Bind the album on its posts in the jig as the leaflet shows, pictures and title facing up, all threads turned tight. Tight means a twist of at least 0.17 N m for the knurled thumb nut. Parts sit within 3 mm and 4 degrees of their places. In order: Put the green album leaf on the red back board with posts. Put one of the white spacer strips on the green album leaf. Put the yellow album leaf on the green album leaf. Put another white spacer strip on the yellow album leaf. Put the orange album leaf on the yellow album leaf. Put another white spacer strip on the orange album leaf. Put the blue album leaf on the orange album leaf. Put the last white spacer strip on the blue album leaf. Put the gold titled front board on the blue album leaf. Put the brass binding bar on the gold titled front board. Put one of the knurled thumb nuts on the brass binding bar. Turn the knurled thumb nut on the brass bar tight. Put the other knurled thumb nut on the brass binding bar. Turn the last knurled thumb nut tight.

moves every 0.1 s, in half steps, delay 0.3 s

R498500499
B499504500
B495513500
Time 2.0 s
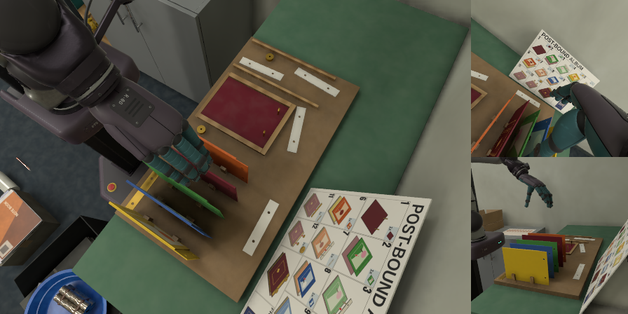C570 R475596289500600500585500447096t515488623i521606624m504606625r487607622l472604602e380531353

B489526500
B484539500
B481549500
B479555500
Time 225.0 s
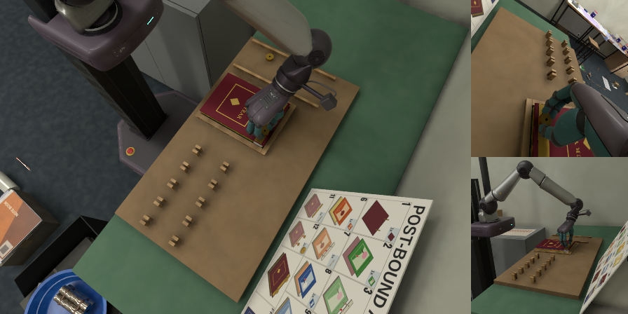C570 R516660325501600499411500454016t515530625i524561625m506560625r490543556l478542551e468555360

hold
hold
Rt501515495i499494498m500495498
R499498497500496500500t500504499i500498500m500499500
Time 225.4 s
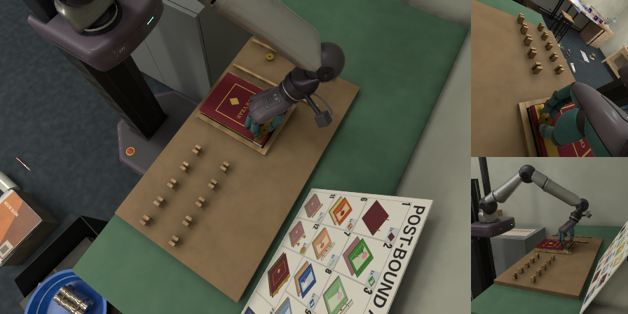C570 R516660326500600500403500476016t515530625i524561625m506560625r490543556l478542551e470561357

R499498497500492500500t500499500i500501500m500501500
R501498498498482499500t500497500i500504500m500503500
R501500498499444497500t500496500i500506500m500507500
R501500498499400497500m500508500r500498503l500499501
R501498498500366500500t500499500m500505500r500498506l501498505
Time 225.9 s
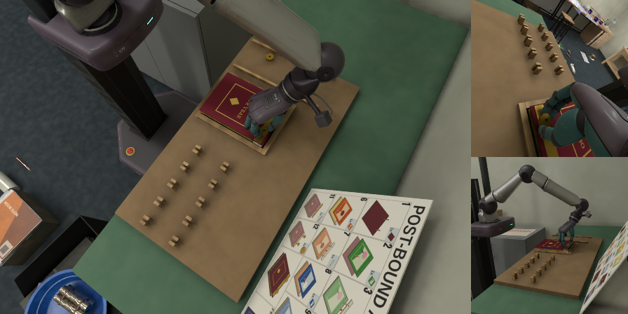C570 R515660326500600500403499475020t515527625i524562625m506561625r490543556l478542551e470561357

R502498501499352502500r500499504l500499504
R502498501499346502500r500500502l500499503
R501498503499344502500r500500502l501498503
R501498503500344500500t500501500l501499503
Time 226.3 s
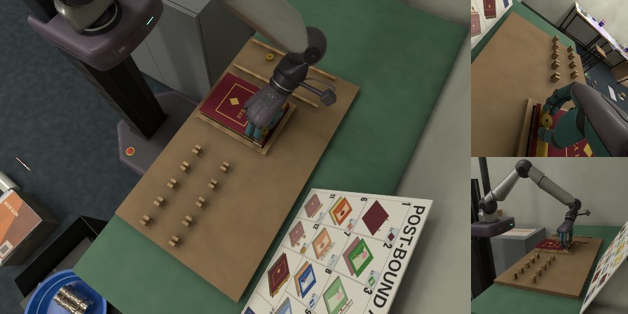C570 R516660325501600500430500429029t515524625i524568625m506569625r490541560l478540554e467554359

R500498504500344500500r500500502e428444498
R498498504500346500500r500500502
R495498504500348500500r500500502l500500502
R494500506500352500500t500502499r500500502
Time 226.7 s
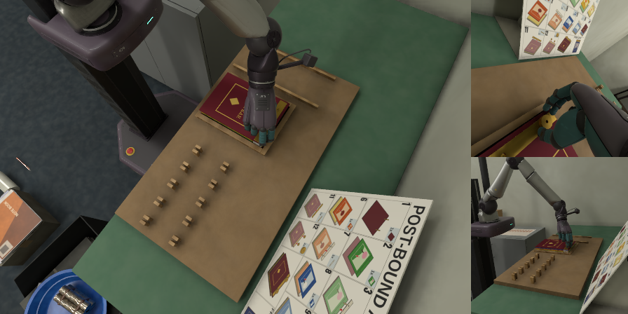C570 R516660325500600499509499400029t515524625i524568625m506569625r490541563l479539558e456542361

R493502505502356501500
R492500502502356501500r500499501
R494498499500352500500e440544400
R495496497500348500500
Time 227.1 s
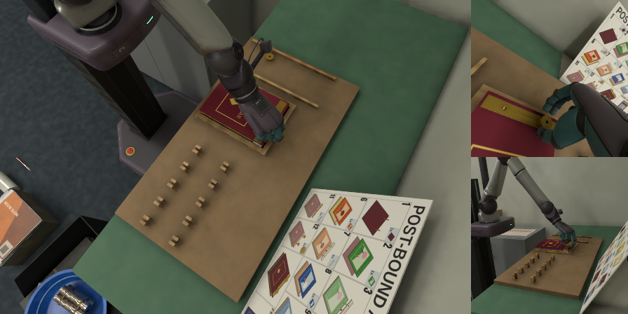C570 R517660326500600499581499441029t516524625i524568625m506569625r490541565l479539560e445536357

R495496497501346498500
R495498497501344498500t499500500
R493500496500344500500
R494500494500344500500
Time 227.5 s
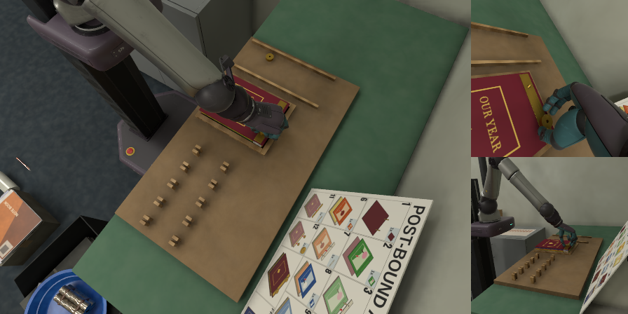C570 R517660326500600499598501520028t516525624i524568625m506569625r490540566l479539560e435542342

R494500494501348503500t499501500
R496500495501380503500
R497498496501428503500
hold
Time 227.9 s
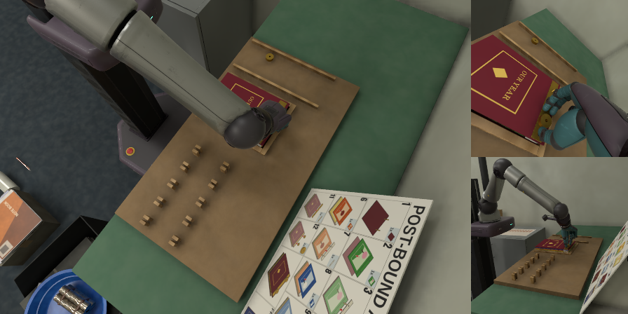C570 R516660326501600499547501588029t515525624i524568625m506569625r490540566l479539560e440554333

hold
hold
hold
R497500501t500504500i500495500m500495500
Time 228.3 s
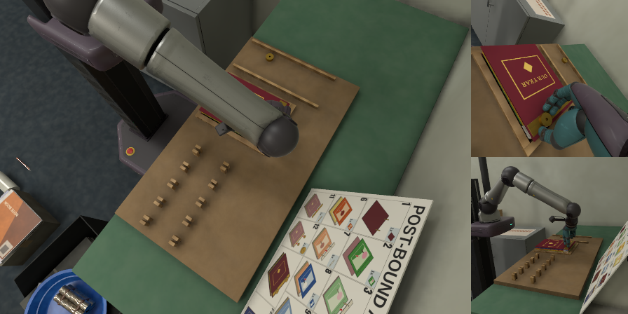C570 R516660326500600499507501600028t515525624i524568625m506569625r490540566l479539560e448564331

hold
R497500501500502500500t500504500i500495500m500495500
R499500502t500499500i500494500m500495500
R499500502500504500500i500494500m500495500
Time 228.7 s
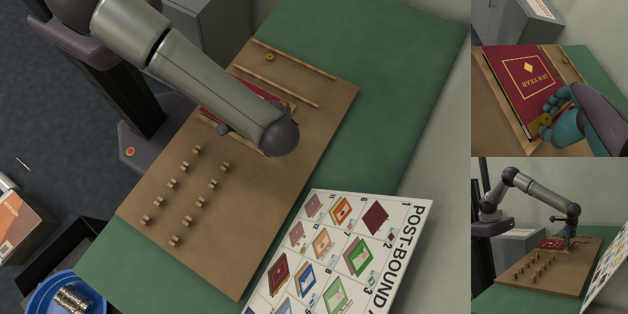C570 R516660326500600500507500600024t515527624i524565626m506566625r490540566l479539560e449564331

R499500502500504500500t501505499i499498499m500498499
R498500499500506500500t502516496i498495498m500496497r500501498l500501498
R498500499500510500500t503525492i498492496m500492495r500500497l501500497
R497498501500528500500t503525492i498489496m500490496r500500497l501501497
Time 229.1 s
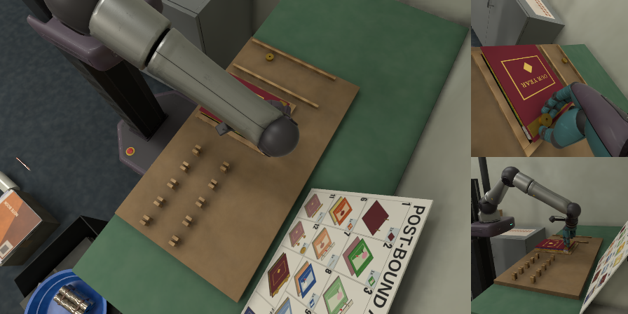C570 R516660326500600500508500600019t515526624i525560626m506561626r490540566l479539560e449564331

R499498502500552500500t502523492i498488496m499489496r500500497l501501497
R499498502500588500500t502520494i498490497m499490497r500500497e452446508
R501498503501620498500t502516495i499492497m499492496r500500497l500500498
R501498503501644498500m500492497r500500497l500500498
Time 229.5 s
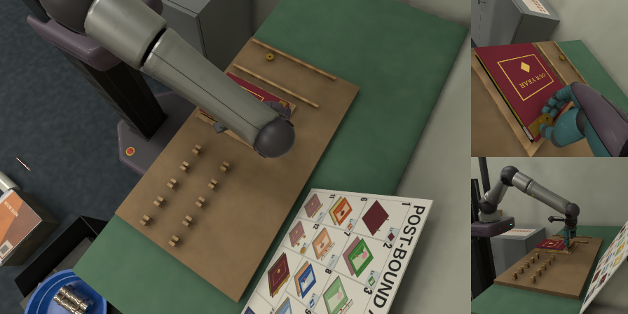C570 R516660326500600500518500598016t515530624i524561625m507562625r490540563l479539557e448563331

R500498500501654498500i499493498l500500498
R498498499498656499500t502518494r500501497l500501498
R496498498498656499500t503521493i498492497m499491496l500501498
R496498498498656499500t504523492i498491497m499489495
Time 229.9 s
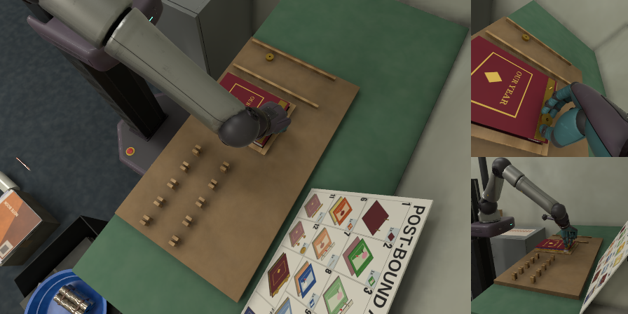C570 R516660326500600500574500567016t514529624i524560625m506562625r490540559l479540554e439553333

R496500498498654499500t504524492i498490497r499501499l500501499
R496498498497644501500e587456629
R497498496497632501500r500502499
R497498496497626501500e572494586
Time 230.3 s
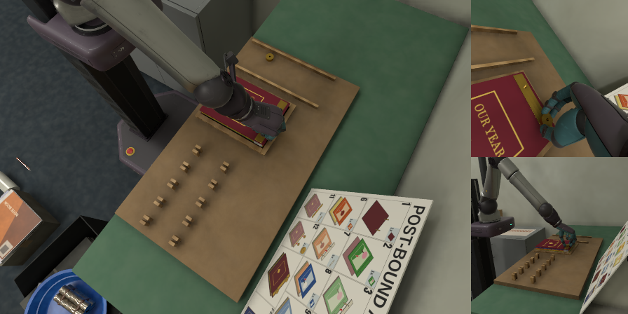C570 R516660326500600501599500485016t513530624i524559625m506562625r490541557l478541552e435541342

R496498495497628501500
R494498499499624502500t506524492m499488495
R495498502499610502500
R495500502499594502500
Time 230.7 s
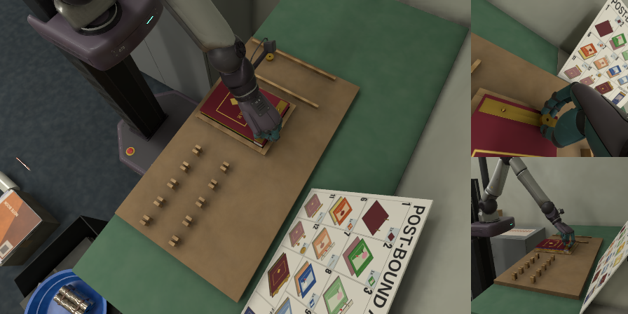C570 R517660326501600500561500421015t512530624i524559625m506562625r490543556l478542551e448536361

R495500502499584502500
R496498500501580503500
R496500500502580501500t507523491i497489495
R496500500500578500500
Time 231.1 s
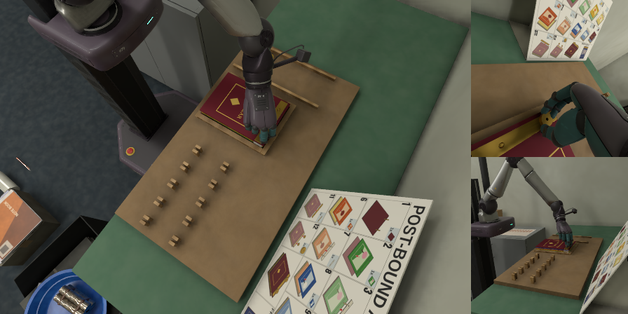C570 R516660326501600500504500400014t512531624i525559626m505561625r490543556l478542551e455539364

R496498500500578500500
R496498500499578502500
R496498500502578501500
R496498498500578500500
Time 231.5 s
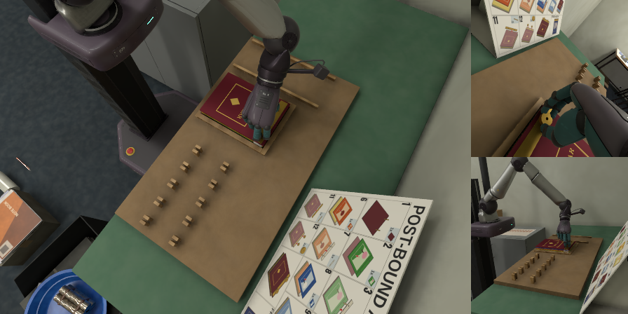C570 R516660326501600500460500408014t513532624i525560625m505561625r490543556l478542551e461545364

R496498498500578500500t508522492i496488496
R496498498500578500500
R496498498500578500500
R496500498500568500500e515548465
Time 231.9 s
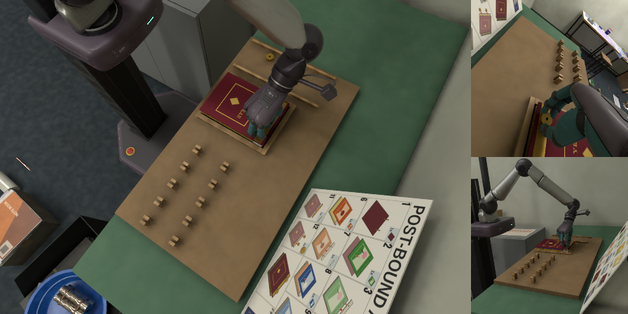C570 R516660326500600500425500434014t513531624i525560625m505561625r490543556l478542551e467552362

R496500500500546500500
hold
R497498501
Rm501491496
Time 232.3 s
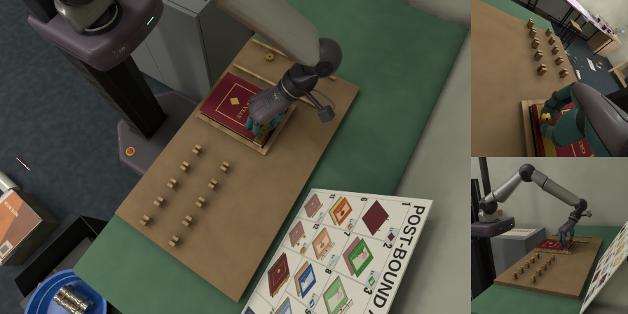C570 R516660326500600499405499470014t514531624i524560625m505561625r490543556l478542551e470559358

hold
Rt506520493i497490496m500492496
Rt502509498i499496499m499496499
R498500499501496498500t500499500i500501500m499500500
R498500499501494498500t500497500i500502500m500503500
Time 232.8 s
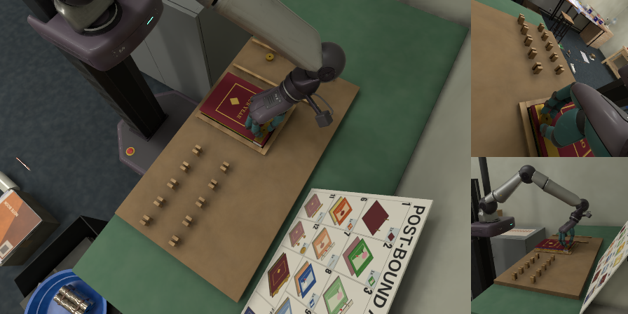C570 R516660326500600499403499476015t514531624i524560625m506561625r490543556l478542551e471561356

R498500499501490498500t500496500i500504500m500505500
R499500497500458500500t501495500i499507500m500507500r500498504l501498502
R499500497500418500500t501497500m501505500r500499504l501498503
R499498497500384500500t501499500i499503500r500498507l500498506
R500498500500368500500
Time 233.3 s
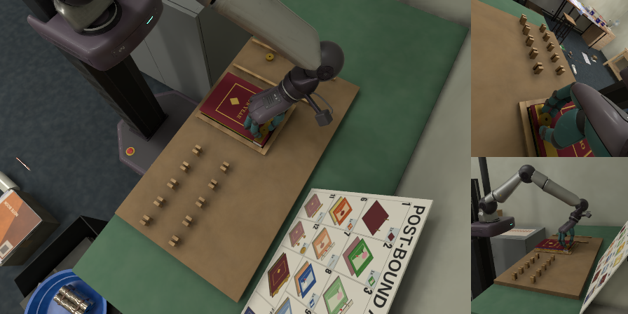C570 R516660326500600500404500472023t514526624i525564626m505565625r490543556l478542551e470561356

R500496500500362500500t500501500r500499505
R499498502500364500500r500500502l501500502
R498498504500396500500r500500502
R497498505500438500500l500500502
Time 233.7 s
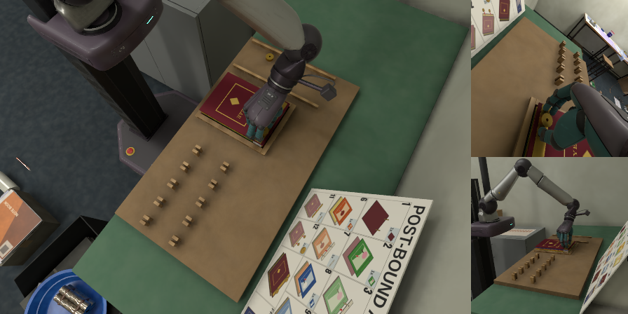C570 R516660325500600500438500422029t515524624i524569626m506568625r490540563l478539557e466552359

Rl500500501
hold
hold
hold
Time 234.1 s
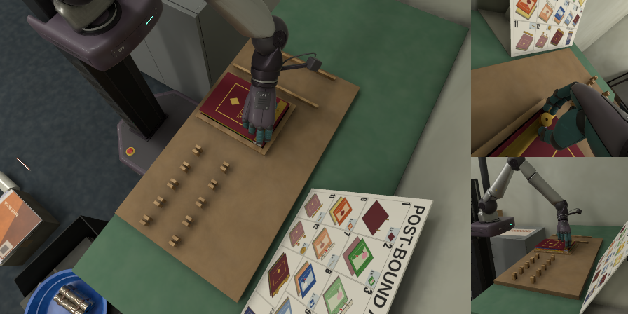C570 R516660326499600500488500401028t515525624i523568626m506568625r490540566l479539559e458543360

hold
hold
R496498498
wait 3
R498498499t500503500i500496500m500497500
R498498499501500498500t500504500i500494500m500495500
R498498499501502498500t500504500i500494500
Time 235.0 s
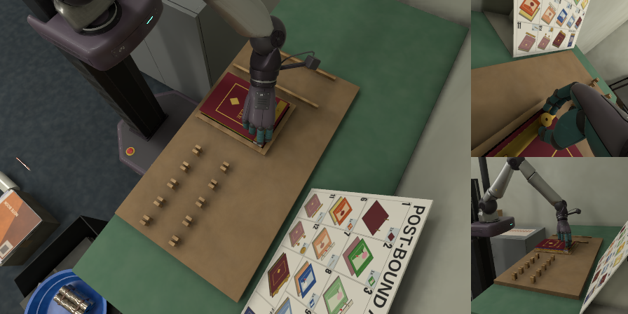C570 R516660325500600500489500401028t515525624i523568626m506568625r490540566l479539559e457543360

Rt500499500i500494500m500495500
Ri500494500m500495500
Ri500499499m500495500
Rt501505499i500497498m500499499
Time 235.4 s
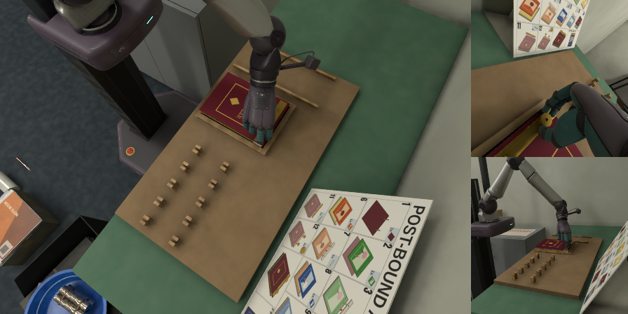C570 R516660326500600500489500401021t515527624i524563626m506564625r490540566l479539559e457543360

R499500502500504500500t502515497i499493498m500496498r500500498l500500498
R499500502500516500500t502519495i498490498m499494497r500500497e512508507
R498498499500530500500i498491497m499493497l501500497
R498498499500540500500t502517495i498489497m500492497r500500497
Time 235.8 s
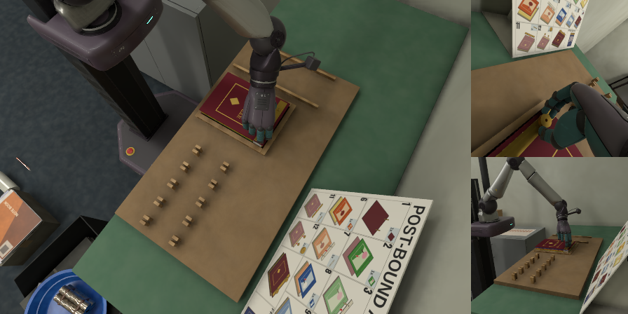C570 R516660325500600500488500401019t515527624i524560625m506561625r490540566l479539559e457543360

R497498501500546500500t503518495r500500497l501501498
R497500501500548500500m500491496l500500498
R497500501500546500500i498491497r499500497l500500498
R497500501500532500500t505519494m499490495l500500498
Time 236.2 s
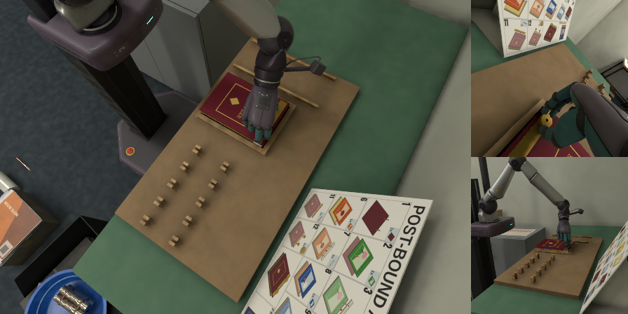C570 R516660325500600500472500404016t513528624i524559626m506561625r491540562l479539556e459544361

Rt506521493i498491496m499488495r500501497l500501498
Rt507523492i498490495m499486494l500501498
Rt508523492i498490496r500501498
Rr500501499l500501499
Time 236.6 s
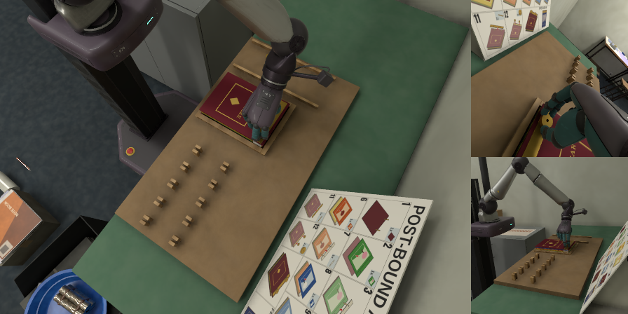C570 R516660325500600500451500413016t512529624i524557626m507562625r490540559l479540553e462548360

Rl500501499
Rt504512497i498495498m499492497
R496498500t499500500i500500499m500499500r500499500l500499501
Rt500498500i500502500m500502500l500499501
Rt500496500i500504500m500504500
Rt501492500i501512500m500509499r500500502l500500502
Rt502492500i500513500m499508500r500500504
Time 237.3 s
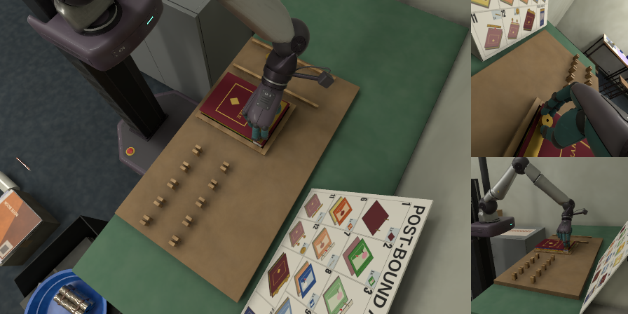C570 R516660325500600500450500413017t512529624i524558625m508563626r490541557l478541551e463548360

Rt503498500i499509500m499504500r500499504l501499505
Ri499502500r500500506l501500503
Rl500500503
Rl500500502
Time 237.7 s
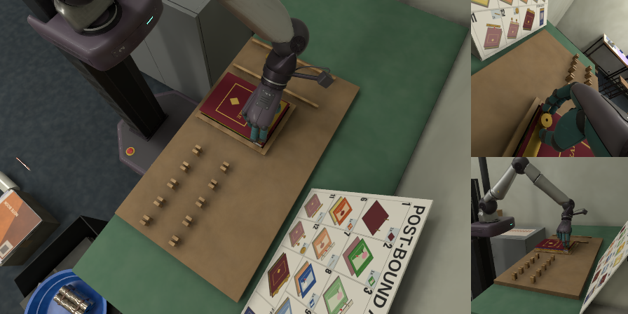C570 R516660325500600500450500413034t512521624i525569625m508571625r491541559l478541553e463548360

Rr499500502
R497498501
R497484501r500500501l500500501
R497462501500494500500
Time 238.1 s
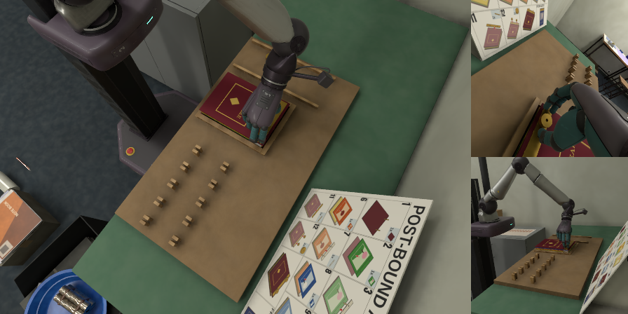C570 R516660325500600500450500413034t515522624i524571625m507571625r490540565l478540558e463548360

R498448508500486500500
R501446523500474500500l501499501
R503462554500458500500
R507480588500440500500
R510496621500426500500
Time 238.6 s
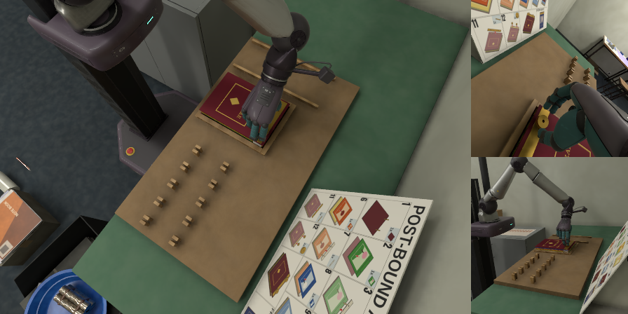C570 R516655325500600500452500412034t515522624i524571625m507571625r490540566l478540559e460545361

R514506642500414500500
R513512653500410500500
R514516655501408498500
R513518657503406499500
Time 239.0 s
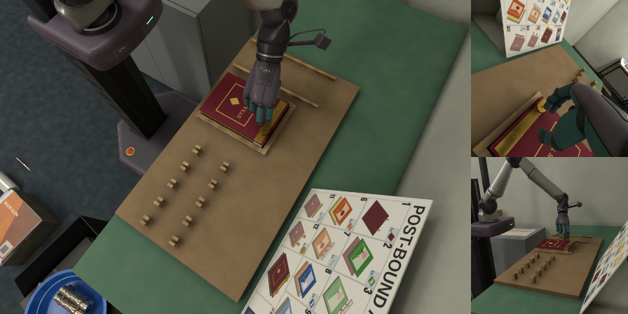C570 R517651337500600500480500402034t515522624i524571625m507571625r490540566l479539560e456538366

R513518657503406499500e500486543
R511520652500410500500e504492539
R510522642500416500500
R507528617500426500500
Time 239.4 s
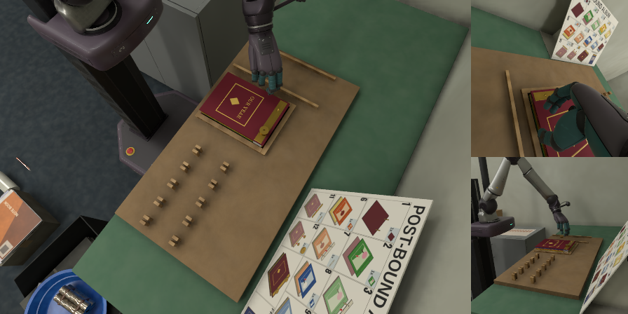C570 R520654362500600500531500405034t515522624i524571625m507571625r490540566l479539560e454534373

R506536582501440498500
R503534549501456498500
R498524524
hold
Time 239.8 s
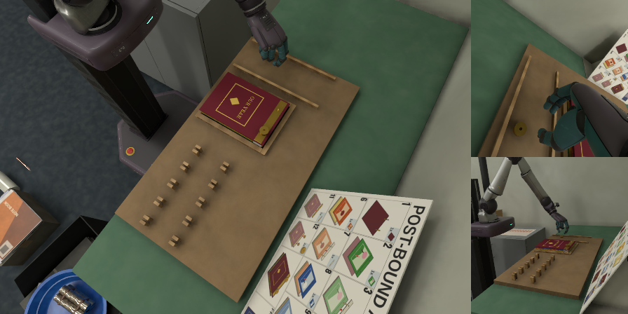C570 R523657386500600500572500431034t515522624i524571625m507571625r490540566l479539560e455534379

hold
hold
hold
R498508499502500501500
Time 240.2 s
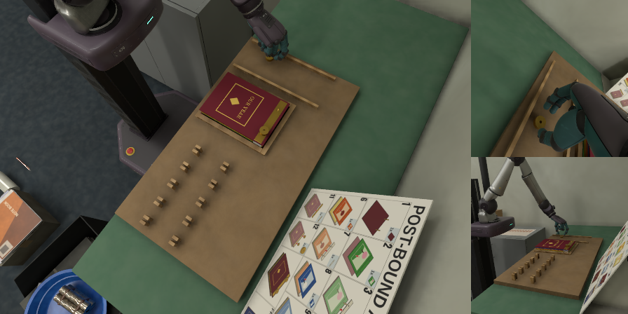C570 R523662392500600500584500446034t515522624i524571625m507571625r490540566l479539560e458536379

R497518501
R497528501
R497528501
R498520499500500500500
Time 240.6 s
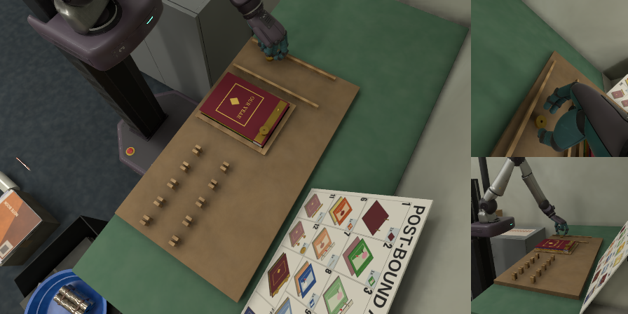C570 R523663392500600500584500446034t515522624i524571625m507571625r490540566l479539560e458536379

hold
hold
hold
hold
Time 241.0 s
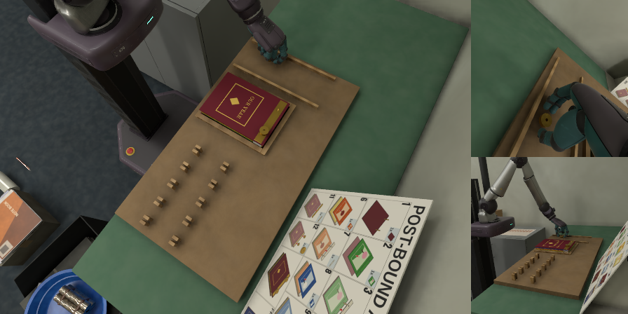C570 R523667393500600501584501446034t515522624i524571625m507571625r490540566l479539560e461539378

Rt500504500i500496500m499495500
hold
Ri500496500m500495500
Rt500503500i500496500m500495500
Rt500503500i500496500m500495500
Rt500503500i500496500m500495499
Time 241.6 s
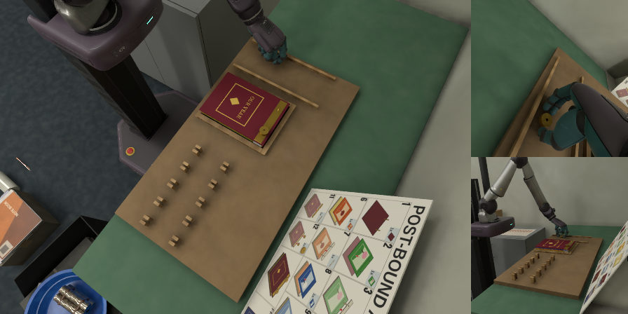C570 R523667393500600501584500446028t515525624i524568625m506568625r490540566l479539560e462539378

Rt500503500i500496500m500494499
Rt500498500i500496500m500499500
Ri500495500
Rt501505499i499499500m500498499
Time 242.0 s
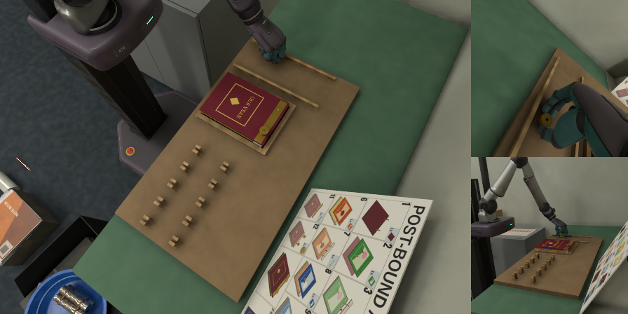C570 R523667393500600501584500446020t515528624i524563625m506563626r490540566l479539560e462539378

Rt501513498i499498499m500495498r500500498l500500498
Rr500500497
Rt501512497i499495498m500494498l501500497
Ri499494498r500500497
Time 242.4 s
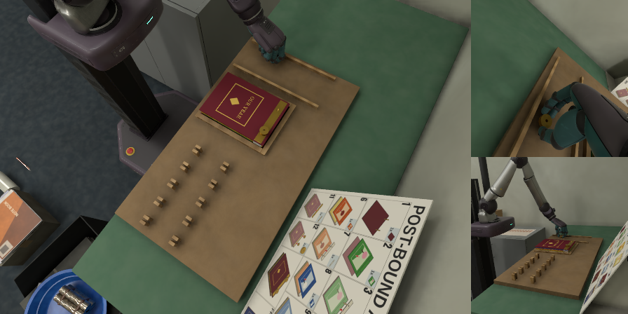C570 R523667393500600501584500446020t515526624i524560626m506561625r490540566l479539560e462539378

Rr500500497l501501497
Rr500500497
R498492499500496500500m499494497r500500497l500500498
R498482499500492500500r500500497l500500498
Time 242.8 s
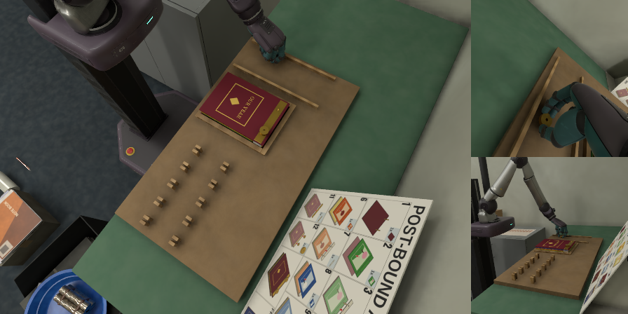C570 R523667393500600501584500446017t515529624i524561625m507561626r490540562l479539557e462539378

R498470495500478500500
R499464486500456500500m500494498r499501498l500501498
R504462468501430498500
R505468444501406498500t500512497
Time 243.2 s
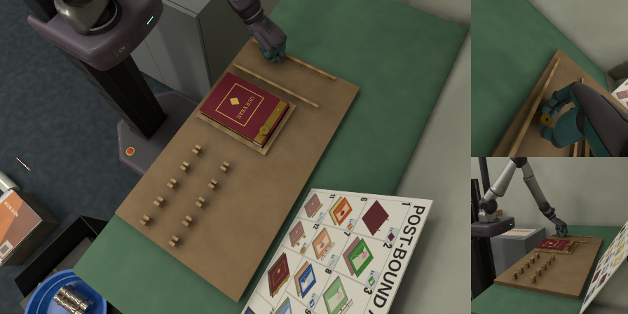C570 R523666393500600501586501448017t515529624i524561625m506561625r491540559l479540553e461539378

R506474426501390498500t500514496i499494498m500493497r500501499l500501499
R504480416500380500500t500515495i499493497m500492496
R504484409500378500500t501516495i499492497r500501499e452546358
R505486407498376499500r500501499e467560376
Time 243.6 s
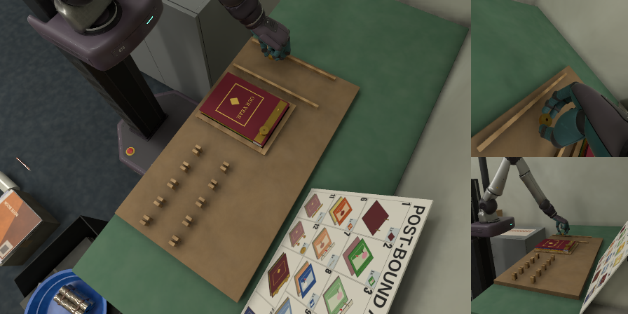C570 R525660387500600501599500486017t515529624i524561625m506561625r490541557l479541552e453534372

R506488405501376498500i498493498e488570396
R507488406501376498500
R506488405501378498500
R507490406501378498500
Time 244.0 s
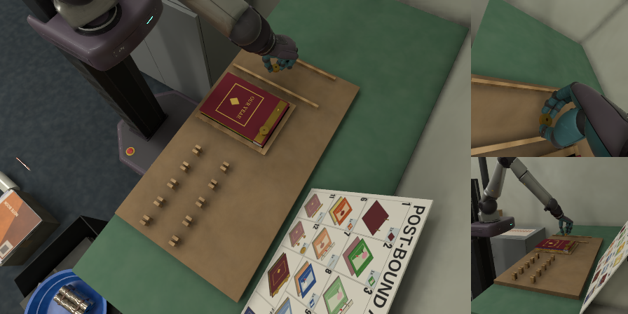C570 R526658373500600500586501552016t515530624i524560625m506561625r490542556l478541551e446540352

R506490408502378501500
R507490411501380503500
R507492420499390502500
R507492433499406502500
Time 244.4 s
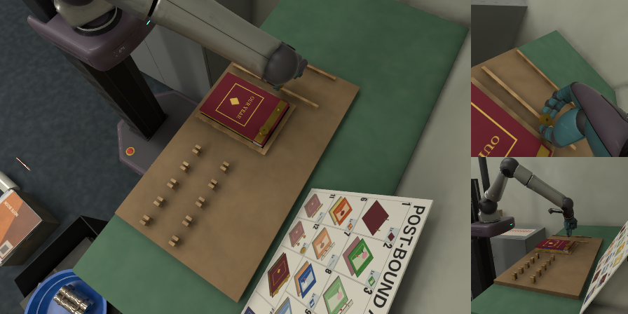C570 R528656358501600500533500595016t515530624i524561625m506561625r490542556l478541551e448553339

R504494454499432502500
R502496476
hold
R499498497500494500500t500513496i499494498m500493497r500501500
